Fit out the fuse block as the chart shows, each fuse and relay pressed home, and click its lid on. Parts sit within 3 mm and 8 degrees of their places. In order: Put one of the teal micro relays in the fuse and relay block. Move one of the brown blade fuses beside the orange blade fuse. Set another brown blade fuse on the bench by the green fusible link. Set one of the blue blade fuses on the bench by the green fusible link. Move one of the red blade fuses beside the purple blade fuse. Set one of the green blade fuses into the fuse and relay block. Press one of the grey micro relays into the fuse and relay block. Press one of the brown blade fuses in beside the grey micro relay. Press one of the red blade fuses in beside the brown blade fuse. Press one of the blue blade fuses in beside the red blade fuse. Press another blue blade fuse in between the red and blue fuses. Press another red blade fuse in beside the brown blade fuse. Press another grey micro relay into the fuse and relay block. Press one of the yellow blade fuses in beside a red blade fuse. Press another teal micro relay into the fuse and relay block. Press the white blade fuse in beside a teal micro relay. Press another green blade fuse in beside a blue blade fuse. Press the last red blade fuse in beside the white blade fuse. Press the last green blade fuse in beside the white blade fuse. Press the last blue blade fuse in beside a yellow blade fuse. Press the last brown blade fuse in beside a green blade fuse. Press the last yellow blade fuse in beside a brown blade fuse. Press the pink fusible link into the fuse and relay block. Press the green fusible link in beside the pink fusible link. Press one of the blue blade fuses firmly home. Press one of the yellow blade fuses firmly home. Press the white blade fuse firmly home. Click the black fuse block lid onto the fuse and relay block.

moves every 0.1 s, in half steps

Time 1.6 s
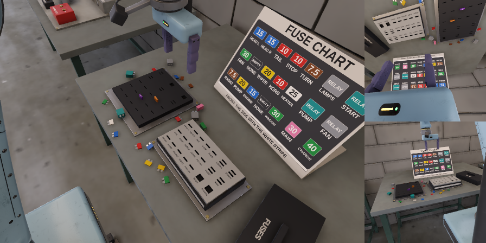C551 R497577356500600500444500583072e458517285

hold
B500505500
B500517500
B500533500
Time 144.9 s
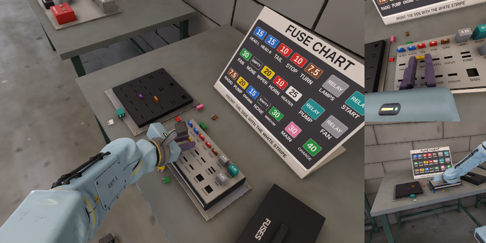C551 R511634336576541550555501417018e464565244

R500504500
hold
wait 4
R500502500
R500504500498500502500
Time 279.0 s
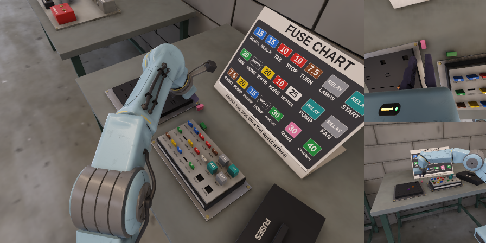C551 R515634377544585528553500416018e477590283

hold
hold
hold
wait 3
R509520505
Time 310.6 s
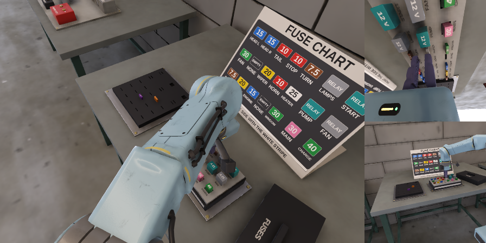C551 R519635328500600499416500446013e484570255

R500512500
R500514500
R500514498e493500505
R502512498
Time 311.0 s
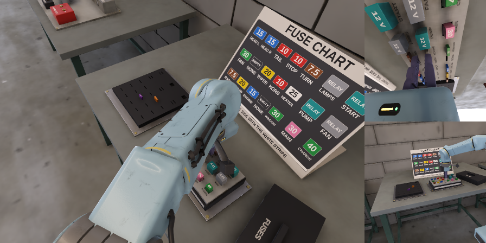C551 R519636328500600500416500446013e483570256

hold
hold
R502500498
R502486498
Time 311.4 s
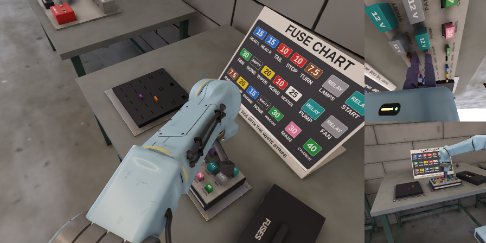C551 R519636328500600500416500446013e483570256

R502472500
R500464498500502500500
R505466491500508500500
R513472478500520500513
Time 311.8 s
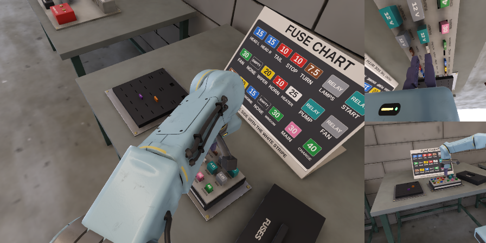C551 R520630327500600500414500449013e483570254

R531480456500540500500
R546484432500558500500
R556488418500566500500
R560494416500570500500
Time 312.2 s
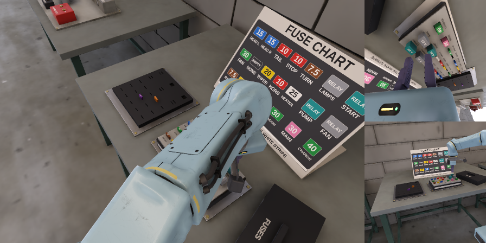C551 R527626315500600500402500480026e483566246

R562498412500570500500
R561500410500568500500
R566502411500568498500
R564506413498568500500
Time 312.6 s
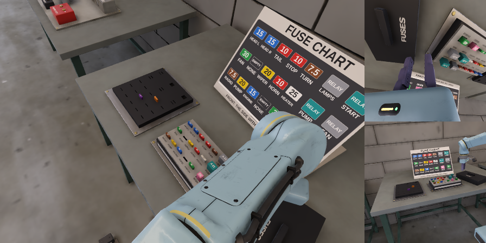C551 R543626294500600501408500539026e484563238

R555510425498558500500
R545512440500544500500
R526512465500524500500e502502500
R512508482500508500500
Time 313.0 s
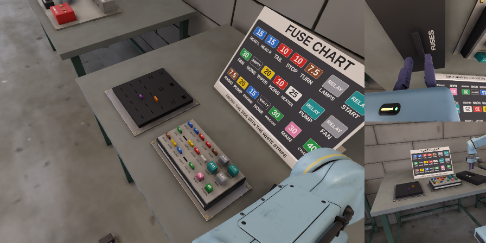C551 R553628280500600501426499567026e486563235

R503506496
hold
hold
hold
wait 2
